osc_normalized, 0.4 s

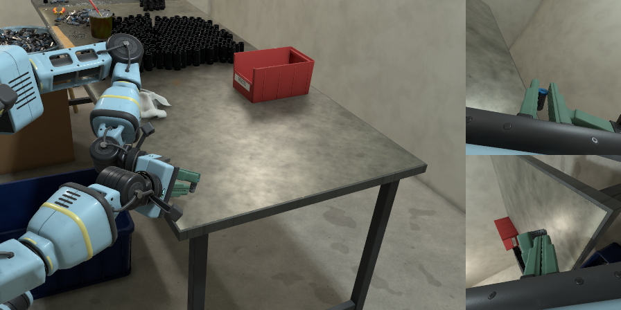R 569 245 75, 25 84 -49, -12 -47 -87, 0. L 580 285 84, 99 10 -8, 13 -88 46, 15. Camera 912 -612 735, -22 82 -52, 95 30 7

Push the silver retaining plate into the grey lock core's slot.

[0.002, 0.016, -0.016, 0.000, -0.014, 0.010, 1.00, 0.000, 0.000, 0.000, 0.000, 0.000, 0.000, 1.00]
